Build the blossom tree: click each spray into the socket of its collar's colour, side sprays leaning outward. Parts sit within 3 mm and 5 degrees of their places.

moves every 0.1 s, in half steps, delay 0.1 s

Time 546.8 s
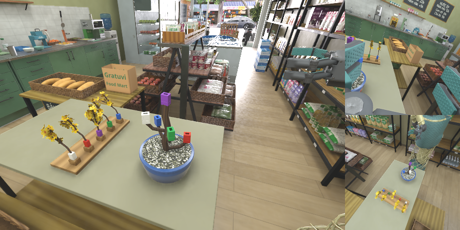C532 R580529363419507558558494581112e673438398

hold
B503500503
B511500510
B522500520
R494504503 B533501529
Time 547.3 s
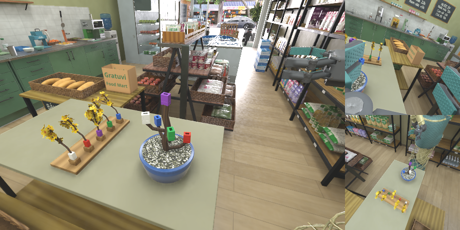C532 R577529362418507556556494582112e670438399

B543501539
B551502544
R497500498 B558503551
B562503554
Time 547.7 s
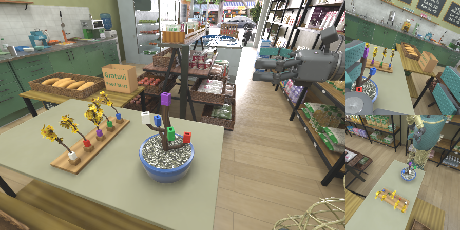C532 R554529360411507546546494589112e645438407

B565503556
R498500499 B566504557
B565504557
B562503552
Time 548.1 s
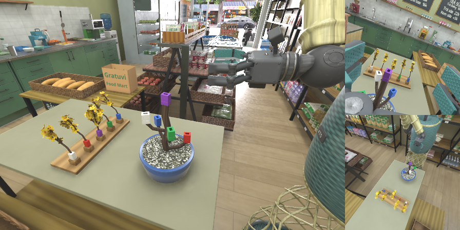C532 R521529352405507530529494595112e604438414

B556503547
B548502542
B539502533
B529501525
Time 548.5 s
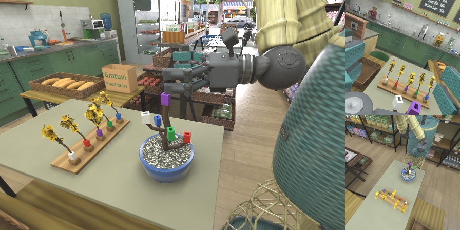C532 R496530342402507516516494599112e568438415

R504498500 B519501515
R505498503 B508501507
hold
hold
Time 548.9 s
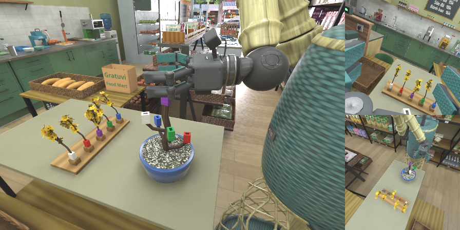C532 R490530339401507512512494599112e555438414

hold
hold
hold
R503498499
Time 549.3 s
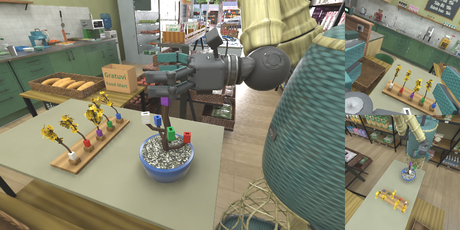C532 R490530338401507512512494599112e555438414

hold
hold
hold
B500500500
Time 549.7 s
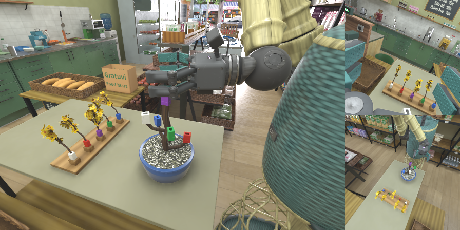C532 R490529338401507512512494599112e555438414

R498500499
R493502500501502498500e493506505
R484502500502504497500e483512509
R477504500502508492500e476518514
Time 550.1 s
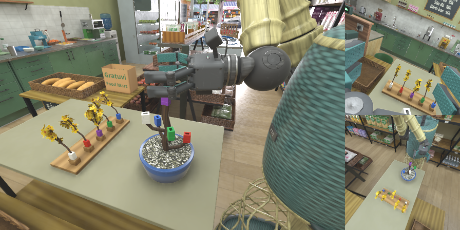C532 R489530338401508513513493599112e554438414

R468508502503510490500e467526517
R462510506504510489500e459534522
R457512507504512486500e454540527
R454518508506514482500e452546527
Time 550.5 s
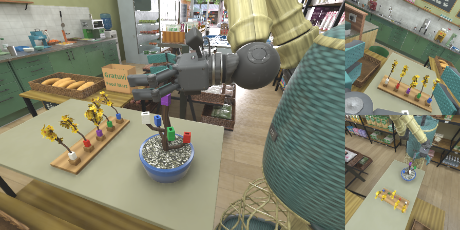C532 R482531339403515521519489597112e547444418

R451522508508514479500e449552528
R447524511506514478500e447556531
R447528515505514475500e446560533
R447534520505512473500e450562533
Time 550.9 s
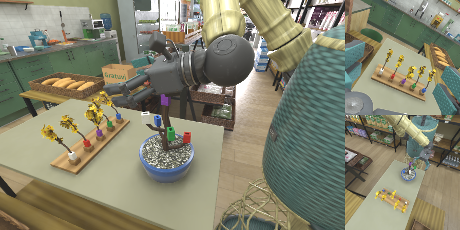C532 R471536341410529532528480594112e536455424

R451536520505510473500e454562531
R456538520506510471500e455564529
R457540521504510470500e460564528
R461538519502508473500e466560526
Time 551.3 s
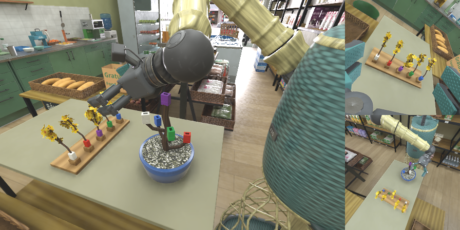C532 R460545346422547541530470591112e526469431

R468536518501506475500e471556522
R474532517501504478500e474548520
R480528514501502482500e479540516
R484524511499502486500e486532512
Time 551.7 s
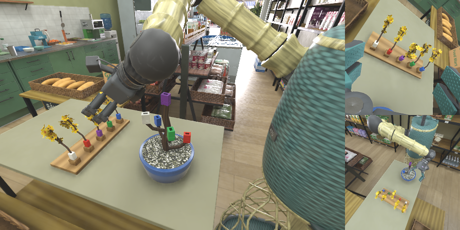C532 R453552350434560545528464589112e519481436

R489516507500502488500e490522508
R495508504e495512504
R500502500
hold
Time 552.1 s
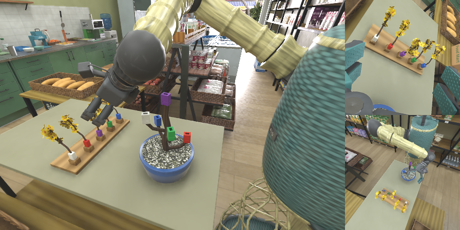C532 R451556351439564546526462589112e516486437

hold
R500500500
R497504501498500499460
R485518503496500500460
R469534505492502498460
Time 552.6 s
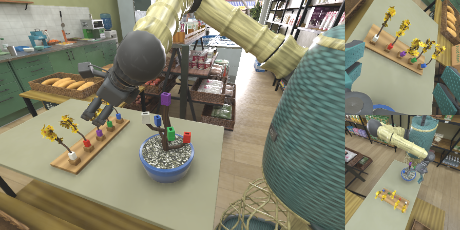C532 R451556352439565545526462589112e516486438

R452550507486504496460
R442560508481504496460
R439566509480504495474
R439568509479504497500
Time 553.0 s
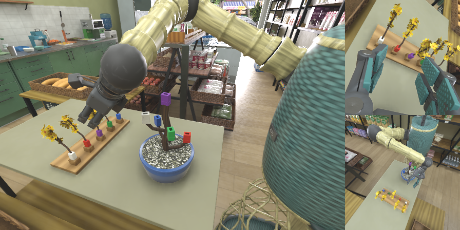C532 R442566353442570541528470591049e513495440

R438568507479502497500
R438568507479502497500
R438566510480504498500
R438566510480504498500e486570515
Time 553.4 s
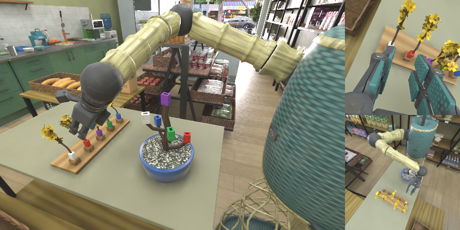C532 R428581355445578531529484594034e509509444

R444564509480502498500
R451560508480502498500
R466544506485502498500
R479530504491502499500
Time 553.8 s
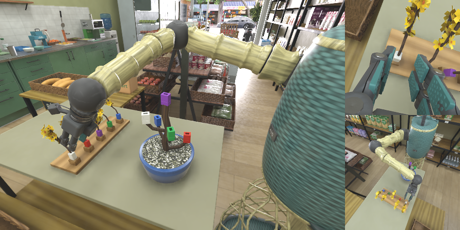C532 R415595357448583521532496595034e506522446

R488514500
hold
hold
hold
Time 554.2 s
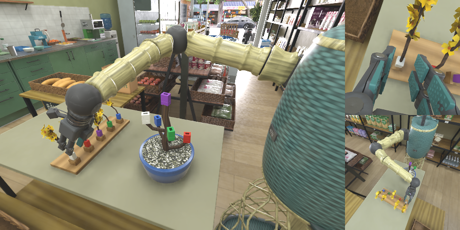C532 R412599357449584518533500594034e506526446

hold
R492514502
R483528506
R477538507
R477538507
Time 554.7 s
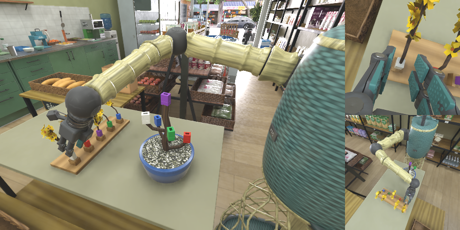C532 R411602358449584518533500594034e505528446

R480534507
R485526505
R491516504
R494508503
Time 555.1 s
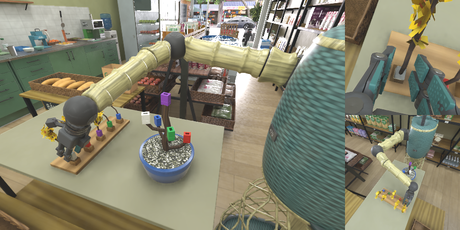C532 R406610359449584518533500594034e504532444

hold
hold
R501500498498500499475
hold
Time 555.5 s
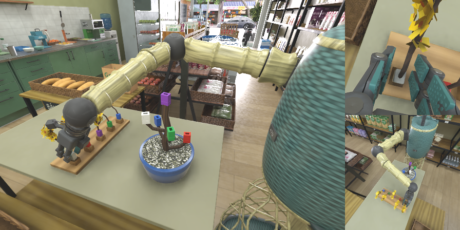C532 R405611360449584518533500594034e504533444

hold
hold
hold
hold
R500492500
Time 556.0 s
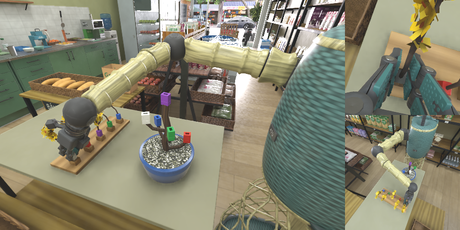C532 R405611360449584517533500594015e504533444

R500482500
R502472501
R504464500
R520454505
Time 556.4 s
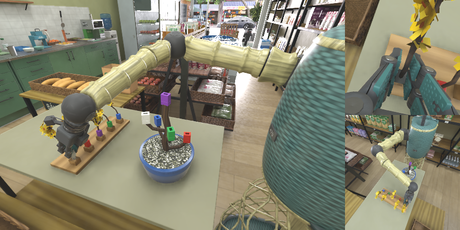C532 R406607360449584517533501594015e504531445

R540448507
R559442509
R571438514500498500500e531466546
R577438515500496500500
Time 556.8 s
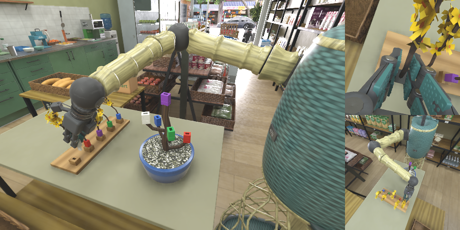C532 R415595362448584517533501595015e508524450

R579438516501492498500
R578440513501488498500
R580440514500486500500
R580442517500482500500
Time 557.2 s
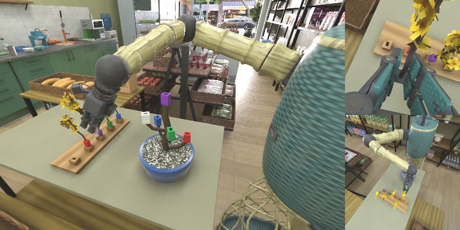C532 R433581365447584513526501597015e517516462

R580442517503480499500
R580442517502478501500e556476554
R580444514500476500500e561482559
R580444517500476500500e563482555
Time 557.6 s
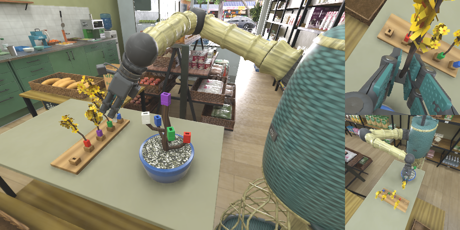C532 R450569369444583506510500599015e529509474

R582444518500478500500e565480552
R582444518500478500500e567482551
R580444517500480500500e567484548
R576448517500482500500e563486539
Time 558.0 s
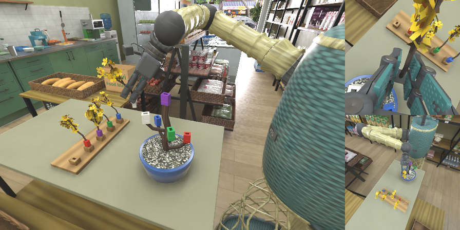C532 R468556373443582496493500600015e543505486

R570454515501486498500e557488533
R554462511501492498500
R536474505
R518488501
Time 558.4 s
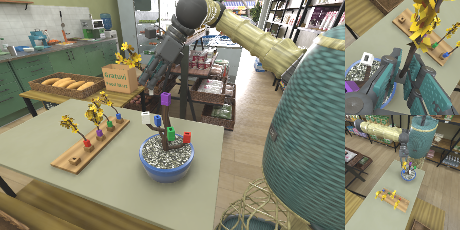C532 R482547376443582492485500599015e555502494

R504496500
hold
R500500500500498500500
hold
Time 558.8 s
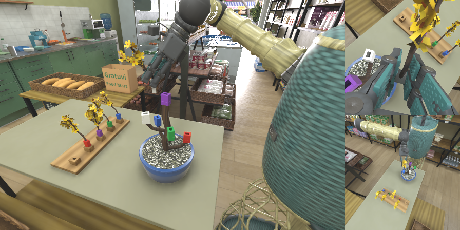C532 R483546376444582492485500599015e557501494

hold
R496498484
R490500466
R485504450
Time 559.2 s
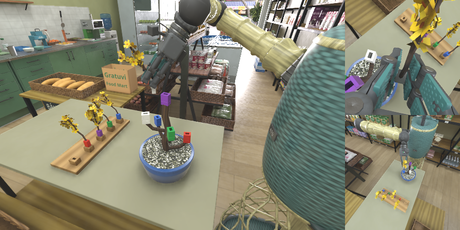C532 R483546374444582491484500599015e556501494

R483510442
R484518440e442494452
R484524444
R488526458
